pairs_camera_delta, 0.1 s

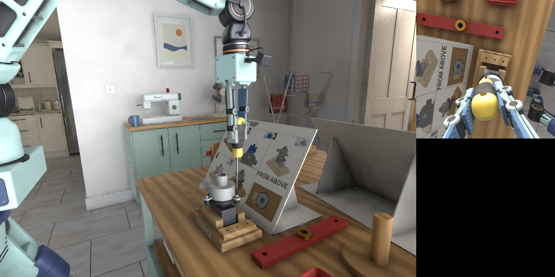R 73 -14 575, 4 98 20, -60 18 -78, 31. Base. Camera 374, -4 -98 -20

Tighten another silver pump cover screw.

position x=+0 y=+0 z=+3 rotation rx=-1.3 ry=-28.2 rz=-5.7 grip=-9 | base forward=+0 left=+0 turn_left=+0.0
